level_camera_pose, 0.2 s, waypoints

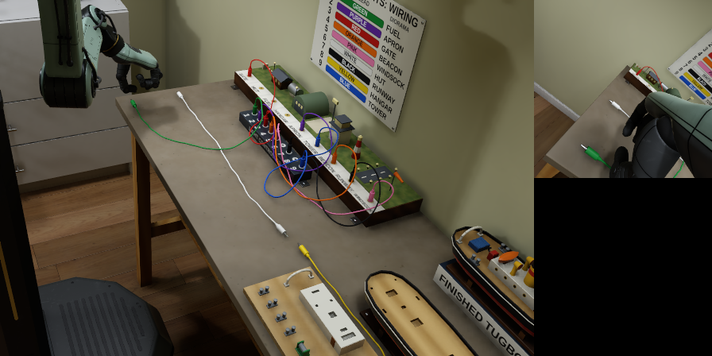R -271 858 1485, 6 100 -2, 88 -4 47, 10, tips 22 36 129, 23 77 130, 8 52 89, -13 48 79. Base. Camera 916, 6 60 79, 99 -10 0
R432714621506600498588496547010t500500500i500500500m500500500r500500500 B500500500

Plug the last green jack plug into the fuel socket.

R429717621503600501589497545010i501500500
